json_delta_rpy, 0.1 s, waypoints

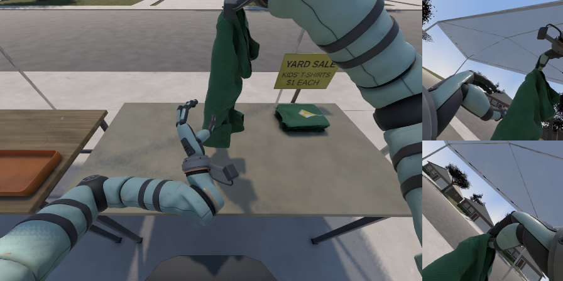R 587 -48 541, 73 19 -66, 64 16 75, 0, tips 12 31 105, 18 41 105, 3 41 105. L 438 19 358, 90 -41 14, -28 -80 -54, 42, tips 12 -12 104, 18 -67 105, 4 -67 105. Base. Head 0 41. Camera 133 0 587, 67 0 -74, 0 -100 0

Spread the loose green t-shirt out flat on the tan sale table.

{"right": {"position": {"x": -0.1, "y": -0.8, "z": 0.2}, "thumb": {"thumb_x": 6.3, "thumb_y": 40.4, "thumb_z": -24.1}, "index": {"index_x": -3.3, "index_y": -24.2, "index_z": -14.9}, "middle": {"middle_x": 1.6, "middle_y": -13.2, "middle_z": -8.2}}, "left": {"position": {"x": 27.7, "y": -60.9, "z": 13.6}, "rotation": {"roll": -18.3, "pitch": -0.3, "yaw": 5.2}, "thumb": {"thumb_x": -0.1, "thumb_y": 0.3, "thumb_z": 0.0}, "index": {"index_x": 0.0, "index_y": -0.2, "index_z": 0.0}, "middle": {"middle_x": 0.0, "middle_y": -0.1, "middle_z": 0.0}}, "base": {"forward": 0.1, "left": 0.4, "turn_left": 0.0}, "head": {"pan": -0.2, "tilt": -0.3}}
